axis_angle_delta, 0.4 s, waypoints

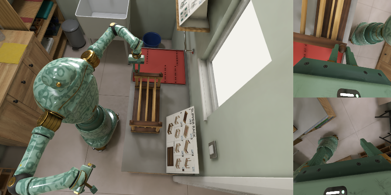R 403 -424 310, 0 0 -100, 0 -100 0, 110. L 374 340 260, 10 -32 -94, -95 -30 0, 23. Base. Camera 660 -317 1297, -12 41 -90, 94 35 3

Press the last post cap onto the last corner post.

right position: 0.0 0.0 0.0; rotation: -0.83 -0.55 0.05 0.1
left position: 0.0 0.0 -1.1; gripper: 0.0
base: 0.0 0.0 0.0
